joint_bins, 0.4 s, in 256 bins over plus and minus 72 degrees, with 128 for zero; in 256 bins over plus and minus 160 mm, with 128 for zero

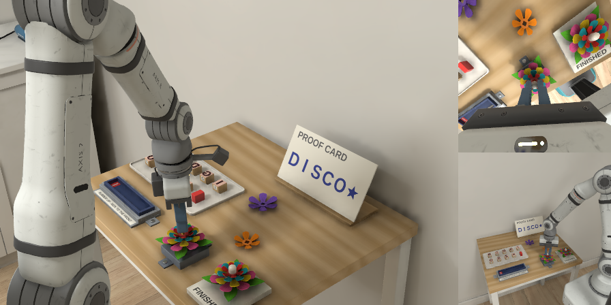R joints -25 12 134 -2 33 63, 388 149 78, 2 -1 -100, -59 -81 0, 12. Torso joints 414. Base. Camera -207 -665 810, 58 65 -50, 73 -68 -4

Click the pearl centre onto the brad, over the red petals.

127 129 129 124 126 133 0 128 128 128 128
